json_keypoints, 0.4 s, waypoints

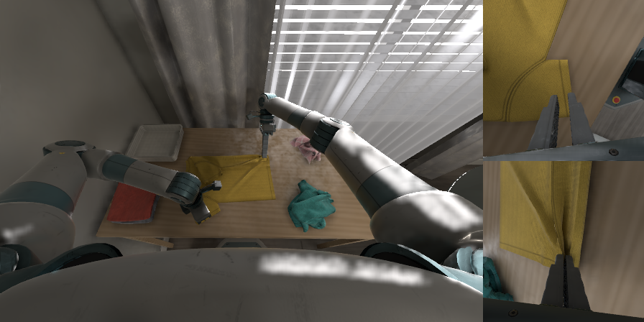R 597 -118 787, -57 0 -82, 82 0 -57, 3. L 298 152 808, 0 0 -100, -84 -55 0, 16. Base. Head 0 57. Camera 126 1 1470, 54 0 -84, 0 -100 0
{"right": {"points": [665.6, -118.5, 885.7, 587.8, -118.0, 793.7, 606.2, -118.0, 780.9]}, "left": {"points": [297.8, 152.7, 927.9, 283.1, 142.5, 807.9, 313.1, 162.2, 807.9]}, "base": [0.0, 0.0, 0.000], "head": [-0.001, 0.999]}

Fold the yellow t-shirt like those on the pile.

{"right": {"points": [652.2, -117.8, 905.8, 586.2, -118.1, 804.9, 607.9, -117.9, 793.7]}, "left": {"points": [298.3, 151.9, 928.7, 283.1, 142.1, 808.7, 313.3, 161.6, 808.7]}, "base": [0.2, 0.4, 0.000], "head": [0.010, 0.999]}
